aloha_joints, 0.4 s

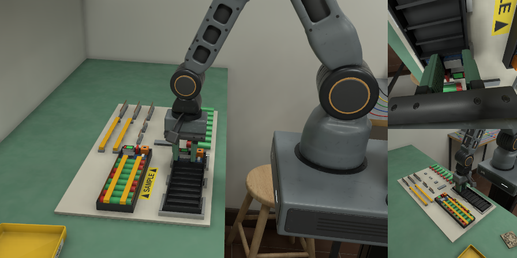R joints 5 25 132 -2 23 -95, 391 -28 46, 0 -1 -100, 100 3 0, 31. Torso joints 515. Base. Camera 291 849 559, 8 -89 -45, -99 -11 5
[0.079, 0.430, 2.299, -0.031, 0.408, -1.652, 0.33, 0.515, 0.000, 0.000, 0.000]

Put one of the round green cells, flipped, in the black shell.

[0.211, 0.352, 2.315, -0.009, 0.473, -1.808, 0.75, 0.515, 0.000, 0.000, 0.000]
